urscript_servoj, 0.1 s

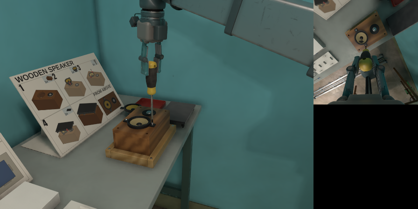R joints 27 105 138 138 0 -100 3, 702 -329 293, 7 -4 -100, -50 -87 0, 32. Torso joints 620. Base. Camera 438 286 466, 34 -85 -40, -93 -37 -1
servoj([0.4651, 1.8300, 0.138, 0.138, -0.0057, -1.7475, 0.0562])
rq_move(170)
set_torso([0.620])
set_base([0.000, 0.000, 0.0000])

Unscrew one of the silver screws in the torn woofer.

servoj([0.4828, 1.8252, 0.140, 0.140, 0.0481, -1.7610, -0.5949])
rq_move(193)
set_base([0.000, 0.000, -0.0001])
